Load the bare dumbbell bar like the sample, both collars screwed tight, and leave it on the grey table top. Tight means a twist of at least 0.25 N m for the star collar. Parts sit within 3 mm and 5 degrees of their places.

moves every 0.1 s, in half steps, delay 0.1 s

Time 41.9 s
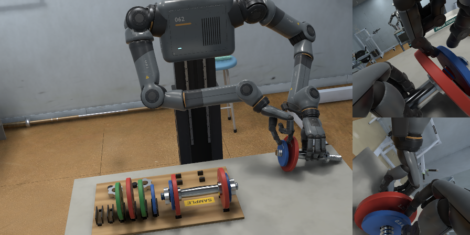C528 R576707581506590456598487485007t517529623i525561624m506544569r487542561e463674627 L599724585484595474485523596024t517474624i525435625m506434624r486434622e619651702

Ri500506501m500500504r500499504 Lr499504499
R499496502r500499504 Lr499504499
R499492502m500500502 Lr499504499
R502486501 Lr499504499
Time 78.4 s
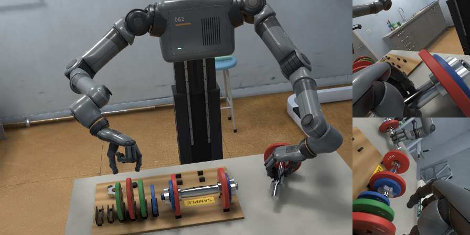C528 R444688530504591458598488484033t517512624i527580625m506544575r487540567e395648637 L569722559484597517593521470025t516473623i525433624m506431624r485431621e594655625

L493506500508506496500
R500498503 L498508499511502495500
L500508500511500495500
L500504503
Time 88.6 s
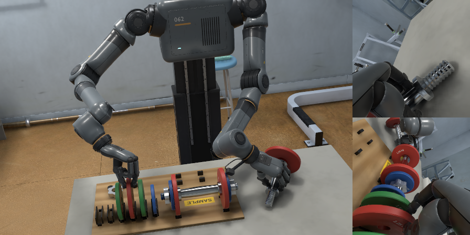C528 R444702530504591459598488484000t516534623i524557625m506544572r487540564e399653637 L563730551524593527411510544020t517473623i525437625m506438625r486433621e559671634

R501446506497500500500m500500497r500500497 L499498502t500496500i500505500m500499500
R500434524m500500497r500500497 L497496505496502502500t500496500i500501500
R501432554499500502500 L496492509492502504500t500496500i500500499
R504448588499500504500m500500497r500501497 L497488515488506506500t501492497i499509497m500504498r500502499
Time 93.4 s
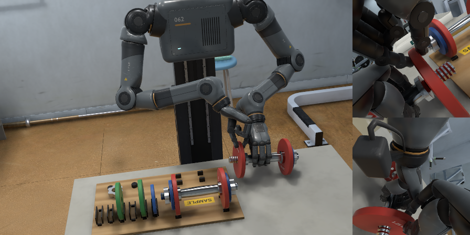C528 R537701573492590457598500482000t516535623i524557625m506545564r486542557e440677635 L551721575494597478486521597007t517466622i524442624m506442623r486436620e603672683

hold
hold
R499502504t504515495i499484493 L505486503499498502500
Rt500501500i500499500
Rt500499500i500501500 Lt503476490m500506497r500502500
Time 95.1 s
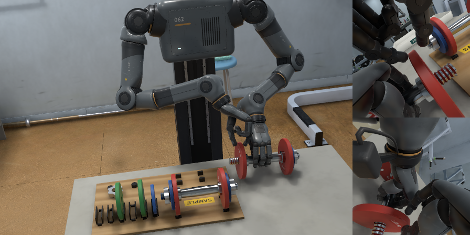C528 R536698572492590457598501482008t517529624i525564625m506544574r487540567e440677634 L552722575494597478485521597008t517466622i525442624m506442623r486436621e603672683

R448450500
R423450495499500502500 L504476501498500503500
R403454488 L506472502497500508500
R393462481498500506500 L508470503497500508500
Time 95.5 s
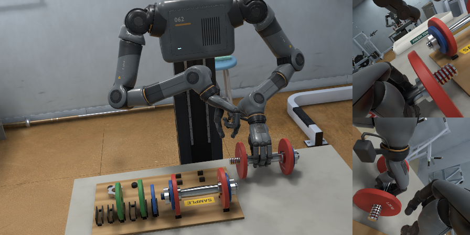C528 R521687570492590457598501483008t517529624i525564625m506544575r487540567e429674635 L552721575492597477485521597008t517466622i525442624m506442623r486436620e604671684

R389474473499500512500 L509470501498500510500
R386482464500498514500e435468508 L510470500496500512500
R387488459500498514500 L512470501496498512500
R389492456498500516500 L510470502498498510500
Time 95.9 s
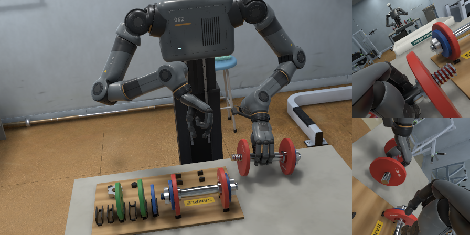C528 R499683564486589456598508484008t517529624i525564625m506544575r487540567e417669636 L553720575486596477484521596008t517466622i524442624m506442623r486437620e605670685

R393494454498500516500 L510470502498500510500
R405502450499500512500 L510472502498500510500
R423512446500500507500 L512466504498500510500
R437520443499500504500 L513468502498500510500
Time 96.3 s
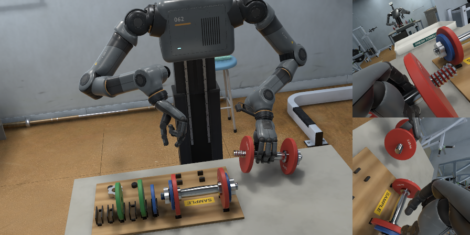C528 R478683553478587456597517484008t517529624i525564625m506544575r487540567e406661637 L554718575479595476482520596008t517466622i524442624m506442623r486436621e607668687

R448524442 L512470501496500509500
R454528443499500502500 L506476502497500508500
R458526446 Le508494499
R466520454 L502480501
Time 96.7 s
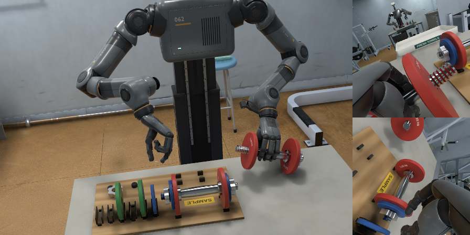C528 R467689540476586456597518484008t517529624i525564625m506544575r487540567e405658635 L556715575473593475480520596008t517466622i524442624m506442623r486436621e609667689

R477514469
R486506485
hold
hold
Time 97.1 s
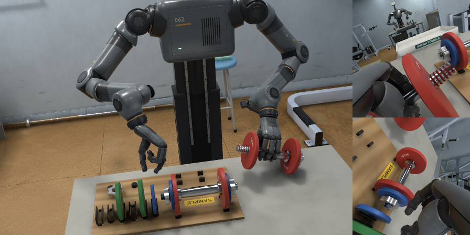C528 R462691533476586456597518484008t517529624i525564625m506544575r487540567e405657632 L556715575473593475480520596008t517466622i524442624m506442623r486436621e609667689

hold
hold
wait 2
R497498508
R498496510
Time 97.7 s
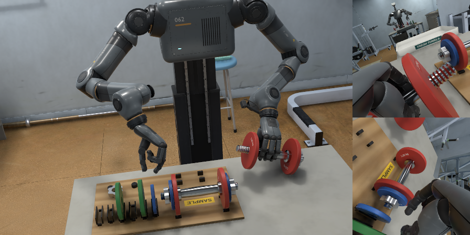C528 R462691533476586455597518484008t517529624i525564625m506544575r487540567e405657632 L556715575473593475480520596008t517466622i524442624m506442623r486436621e609667689

hold
hold
hold
R497506505
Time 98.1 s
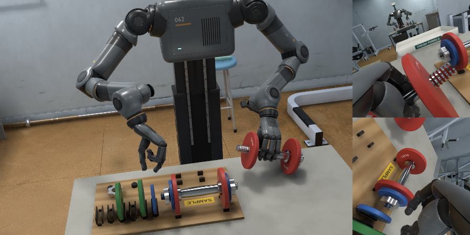C528 R462691534476586455597518484008t517529624i525564625m506544575r487540567e405657632 L556715575473593475480520596008t516466622i524442624m506442623r486436621e609667689

R498514506
R497524508
R497532508500498497500
R498538506e509516511
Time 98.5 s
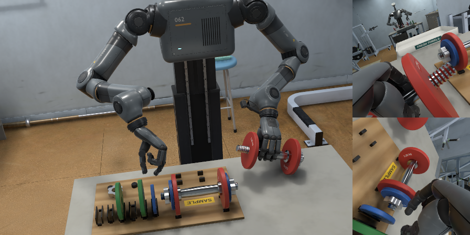C528 R462695534476586455597518484008t517529624i525564625m506544575r487540567e405658633 L556715575473593475480520596008t516466622i524442624m506442623r486436621e609667689

R499538504
R498538506
R497536505
R498530503
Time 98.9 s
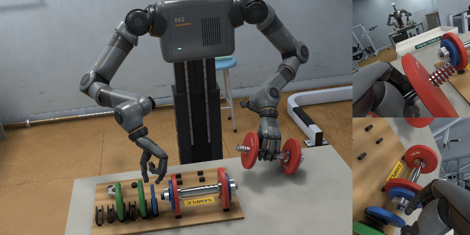C528 R462704535477587455597518485008t517529624i525564625m506544575r487540567e407661635 L556715575473593475480520596008t516466622i524443624m506442623r486436621e609667689

R499524504
R499516504
R498510503
hold
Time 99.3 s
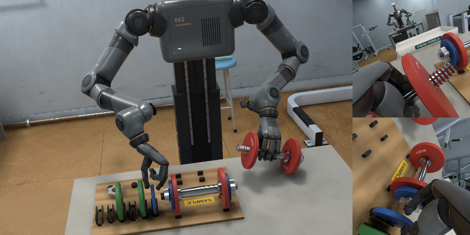C528 R462710534477586455597517485008t517529624i525564625m506544575r487540567e408662636 L556715575473593475480520596008t516466622i524443624m506442623r486436621e609667689

hold
hold
R499498504t500505500i500496500
hold
Rt500505500i500496500
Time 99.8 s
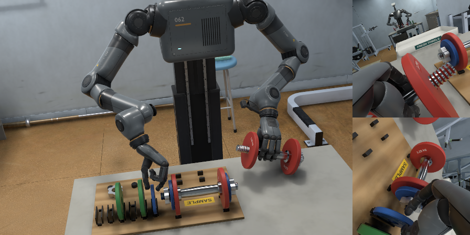C528 R462710535477586455597518485005t517531624i525562625m506544575r487540567e408662636 L556715575473593475480520596008t516466622i524443624m506442623r486436621e609667689

Rt500499500i500496500
Ri500496500
Ri499495500
Ri499495500
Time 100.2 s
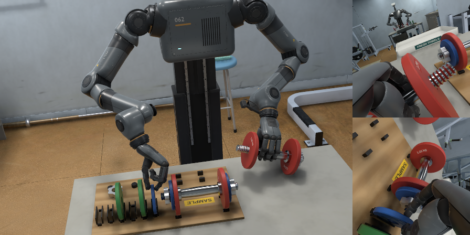C528 R462710535477586455597517485003t517531624i524557625m506544575r487540567e408662636 L556715575473593475480520596008t516466622i524443624m506442623r486436621e609667689

Rt500503499i500499499
Rt501514496i499490495m500500499r500500498
R498498503t503525492i499480490m500500497r500500497
Rt504530488i498473485r500500497
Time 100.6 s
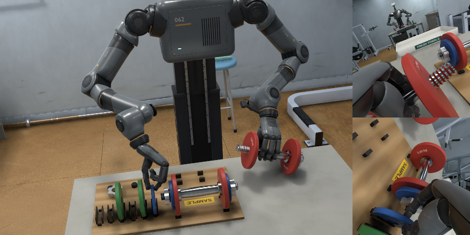C528 R462710534477587455597517485000t516533623i524555624m506544574r487541566e408662636 L556715575473593475480520596008t516466622i524443624m506442623r486436621e609667689

Rt504528488m500500497r500500497
Ri498473485m500500497r500500497
Rm500500497r500500497
Rm500500497r500500497 L499484504500500500500
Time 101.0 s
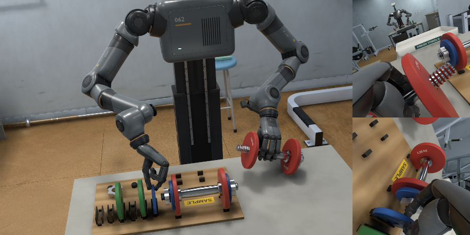C528 R462710534478587455597517485000t515535623i524555624m506544570r487541562e408663636 L556715575473593475480520596008t516466622i524443624m506442623r486436621e609667689

hold
Rm500500497r500501497
R498492503
R498480503t505526489m500500497
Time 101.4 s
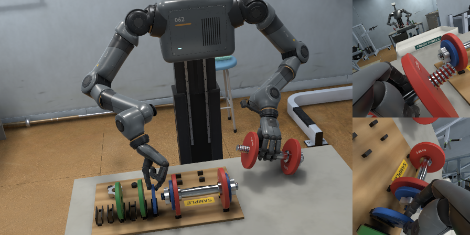C528 R462710535478587455597517485000t515535623i524555624m506544566r487541558e408663636 L556715575472593475480520596008t516466622i524443624m506442623r486436621e609667689

R496462502i498472485r500501499
R498446513
R500438532m500501499r500501499
R500446559499502502500
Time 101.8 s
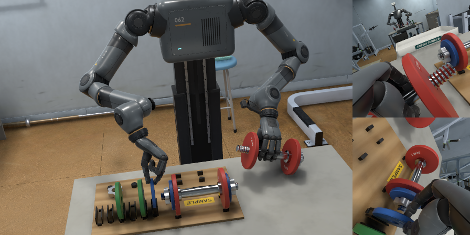C528 R462703536478587455597517485000t516535623i524555624m506544564r486542557e407661636 L556715575472593475480520596008t516466622i524443624m506442623r486436621e609667689

R502464587498504499500
R512478604497504498500t509526489e479506578
R524480605497504498500e491512575
R548478588497506500500
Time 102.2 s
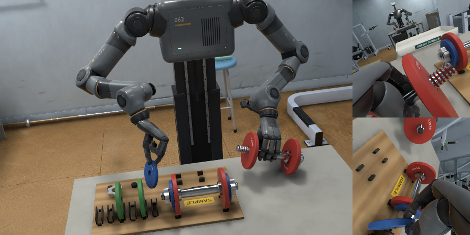C528 R464697553477586455597516482000t512536622i524553624m506545564r486543556e401660648 L556715575472593475480520596008t516466622i524443624m506442623r486436621e609667689

R579474565497506500500 L501484506
R604470546497506498500t511526489
R617466536497506498500
R620466531497506498500e578544452
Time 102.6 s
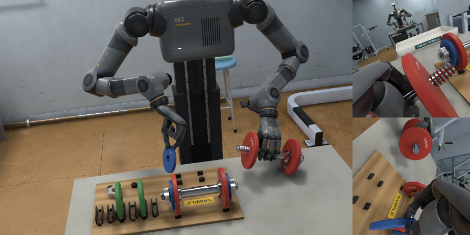C528 R481692566476585454596515477000t513536622i524554624m506545564r486543556e406666652 L556715575472593475480520596008t516466622i524443624m506442623r486436621e609667689

R619466530497506498500e586540451
R614474529497504498500e585532452
R603484524496504499500 L499484504
R591496520
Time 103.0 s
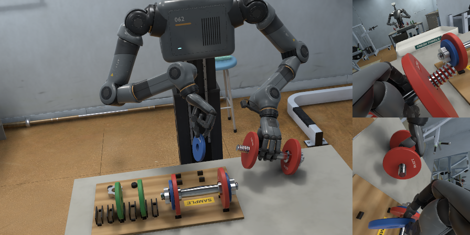C528 R507687571475585453595514473000t513536622i524554624m506545564r486543556e423674642 L556715575472593475480520596008t516466622i524443624m506442623r486436621e609666689

R580506515t511526489
R571512513
R567512513
R555510512
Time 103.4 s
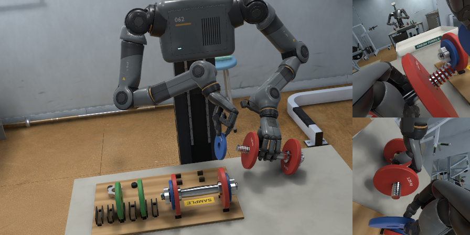C528 R524689573474584453595514472000t514536623i524554624m506545564r486543556e437677635 L556715575472593475480520596008t516466622i524443624m506442623r486436621e609667689

R537506509
R519502508
R505496506t511527488i498473484
hold
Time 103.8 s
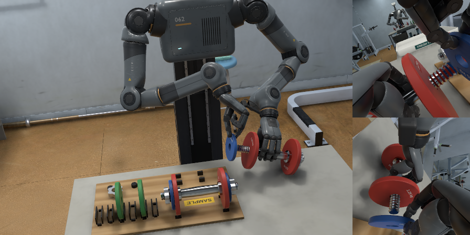C528 R531692574474584453595514472000t515535623i524554624m506545564r486543556e444677633 L556715575472593475480520596008t516466622i524443624m506442623r486436621e609667689

hold
hold
R504498505498500506500
R508500506498500513500
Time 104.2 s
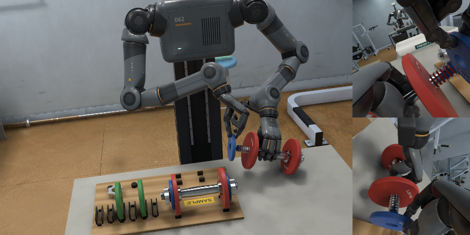C528 R531691574474584453595514472000t517535623i524554624m506545564r486543556e444677633 L556715575472593475480520596008t516466622i524443624m506442623r486436621e609667689

R515500506497500518500
R518502505498500520500e530486465
R519502508498498516500e519482462
R515502506e510486473
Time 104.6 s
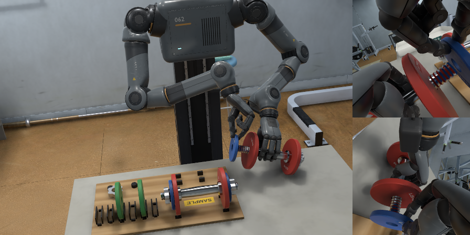C528 R535693574463580452593526472000t517535623i524555624m506545564r486543556e449675629 L556715575472593475480520596008t516466622i524443624m506442623r486436621e609667689

R514500508e509492487
R511500508 L498484506
R511500508500500497500
R508498506500500493500
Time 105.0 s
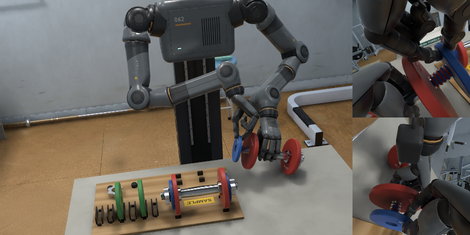C528 R538694574463579452592527473000t517535623i524555624m506545564r486543556e452673625 L556715575472593475480520596008t516466622i524443624m506442623r486436621e609667689

R504496505501500488500
R501496506502500484500t507527488
R501496506500500483500
R501496506500500483500
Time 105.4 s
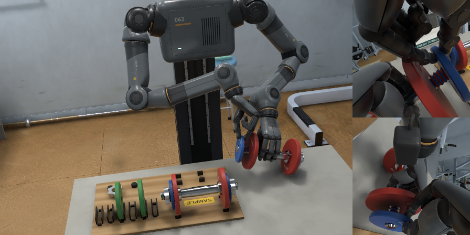C528 R539694574470583453594519473000t517535623i524555624m506545564r486543556e450674627 L556715575472593475480520596008t516466622i524443624m506442623r486436621e609667689

R501496506502500484500
R499496504500502486500
R499496504499502487500 L499482504
R499496504500500490500 L501482506499500502500
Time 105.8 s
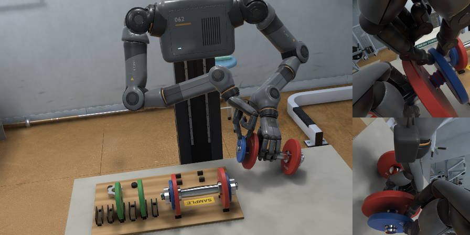C528 R540695575479586453596508472000t516536623i524555624m506545564r486543556e447676630 L556715575472593475480520596008t516466622i524443624m506442623r486436621e609666689

L504480505498500503500
L504480505499500504500
R498496506 L504478505
L504478505499500502500
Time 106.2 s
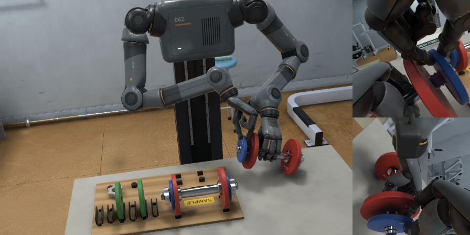C528 R540695575482587454596505473000t516536623i524555625m506545564r486543556e445676631 L556715575470592475480520596008t516466622i524443624m506442623r486436621e609666690

Le508494499
hold
L505480506
hold
hold
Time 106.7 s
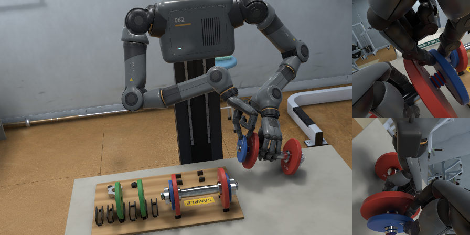C528 R540694575482587454596505473000t515536622i524555625m506545564r486543556e446677631 L557715575469592475480520596008t516467622i524442624m506442623r486436621e610666690

R498500503t507519493i498478489
Rt502507498i499492497
Rt500499500i500501500
R499498504t500499500i500501500
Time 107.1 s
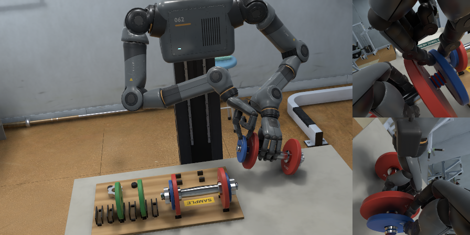C528 R540695574482587454596505473000t515536623i524556625m506545564r486543556e446677631 L557715575469592475480520596008t516467622i524442624m506442623r486436621e610666690

Rt501498500i500501500
Rt501498500i500502500
Rt501495500i501506499m500500502r500499502
Ri501507499m500499505r500499505
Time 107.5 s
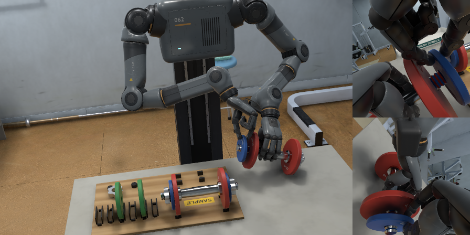C528 R540694574483587454596505473002t515533623i524558625m506545564r486543556e445677631 L557715575469592475480520596008t516466622i524442624m506442623r486436621e610666690

Rt501497501i501507500m500498507r500498506
Ri501507501m500499507r500498506
Ri501507501m500500506r500499505 L502480504
R501500506
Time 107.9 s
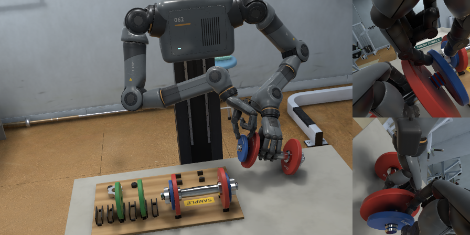C528 R540694574483587453596504473007t516529624i525562624m506543572r487540564e445677631 L557715575469592475480520596008t516466622i524442624m506442623r486436621e610666690

R501496506i500505501r500500502
R502492504
R505484503i500503501
R504472505i500502501
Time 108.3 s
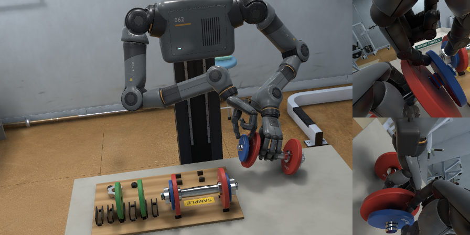C528 R540694574482587454596505473009t516529624i525565625m506544574r487540566e445676631 L557715575469592475480520596008t516466622i524443624m506442623r486436621e610666690

R501462506
R479456502i500500501
R451458500i500497500
R416464497501500498500 L504478505499500502500
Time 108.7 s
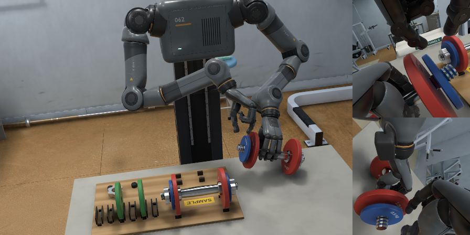C528 R538686574482587453596505473010t516529624i525567626m506544574r487540566e446676629 L557715575469592475480520596008t516467622i524443624m506442623r486436621e610666690

R390472493504498498500i500497499 L505478503498500503500e510490500
R374488492511494498500 L508476506498500506500e513486502
R369504491517492497500 L511474505498500510500e514484505
R369518491522490496500 L515472506498500513500e516480509
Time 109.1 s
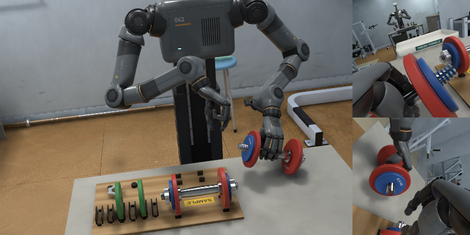C528 R514682572485590458597505476008t516529624i525563625m506544574r487540566e430674634 L558714575466590474479519596008t516467622i524443624m506442623r486436621e610665691

R368528490528486495500 L518472505498500516500e519478508
R366532489529486494500 L517474507498500516500e520478507
R367534487529486494500 L518474505497500518500e518478505
R367534487529486494500e451466524 L518476505497500518500e518478505
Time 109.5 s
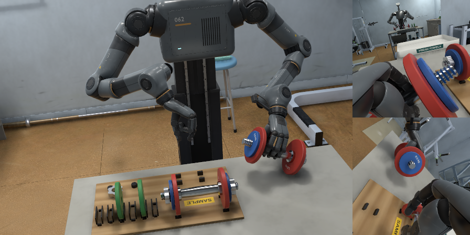C528 R486689569493597475599504486008t517529624i525563625m506544574r487540566e410667644 L560712575456585473477518596008t516467622i524443624m506442623r486436621e613663693

R367532487529486494500e464470513 L520476507497500515500e517478504
R373534489526488494500e473474503 L520478507497500515500e517480504
R382534488522490496500e480476493 L520480507498500516500e516480502
R396538485516492499500e489482492 L518482505498500516500e516480502
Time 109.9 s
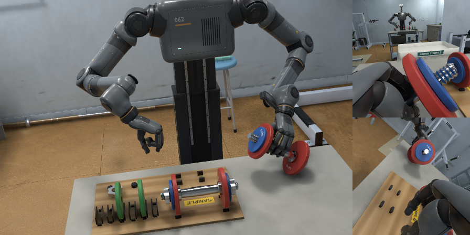C528 R459696566499600494600501496008t517529624i525563625m506544574r487540566e401661648 L564709576445579471474517595007t515466622i524443624m506443623r486436621e615659695

R409540483508496499500 L518484505497500515500e514480500
R418544481 L520486507497500515500e514480498
R422544482502500501500 L520486507498500516500e514480498
R427540483 L520488507498500516500e512482496
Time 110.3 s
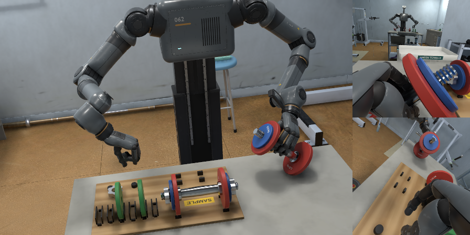C528 R439705562501600500600499499008t517529624i525563625m506544574r487540566e399658646 L567708576436571470472515595007t515466622i524443624m506443623r486436621e618656696

R433538484 L518490505500500514500e512484496
R449528489 L515492506499500512500e511486495
R467518494 L514492505498500510500e508488496
R485508497 L511494505499500509500e506490495
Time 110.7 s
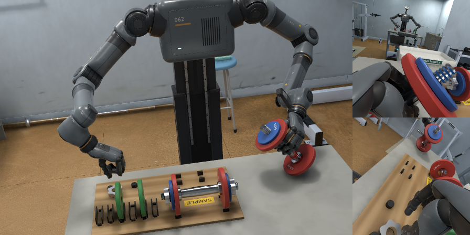C528 R427712559501600500600499499008t517529624i525563625m506544574r487540566e399657644 L570706576429563469471513595006t515466622i524443624m506443623r486436621e620653696

R496502499 L507494505
hold
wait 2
L505494503500500500500
hold
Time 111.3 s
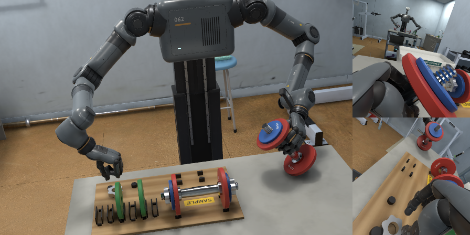C528 R426713558500600500600500499008t517529624i525563625m506544574r487540566e400657643 L571706576427561469470512595006t515465622i524443624m506443623r486436620e621651695

R502498501
hold
R502498501
hold
hold
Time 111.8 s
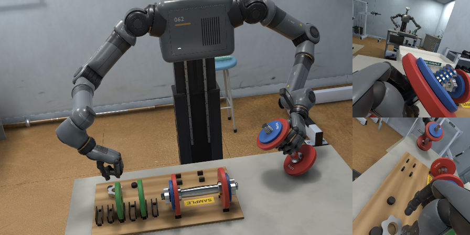C528 R426713558500600500600500499008t517529624i525563625m506544574r487540566e400657643 L571706576426560470470512595006t515465622i524443624m506443623r486436620e621651695

R500502503t500498500i500503500
R500506503t500492500i501508500
R500512503t500487500i501513500
R500514503t500483500i501516500
R500516503t500485500i501514500
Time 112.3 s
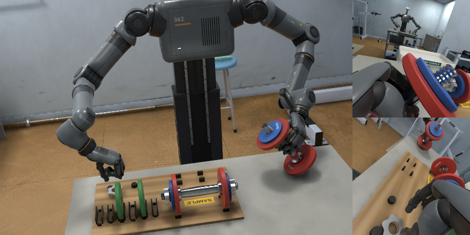C528 R426715558500600500600500499019t516522624i526571625m506544574r487540566e400657643 L571706576426560470470512595006t515465622i524443624m506443623r486436620e621651695

R500516503
R498518503
R498518503
R500518503
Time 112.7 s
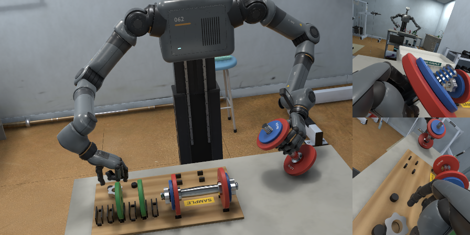C528 R426719558500600500600500499040t516508624i527585625m506544574r487540566e401658642 L571706576426560470470512595006t515465622i524443624m506443623r486436620e621651695

R500518503
R500518503
R500518503
R500518503
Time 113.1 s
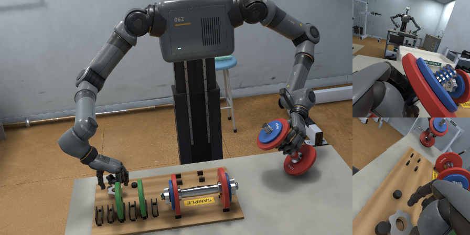C528 R426723558500600500600500499041t516507624i527585625m506544574r487540566e402660642 L571706576426560470470512595006t515465622i524443624m506443623r486436620e621651695

R500518503
R500514503
R499510502
hold
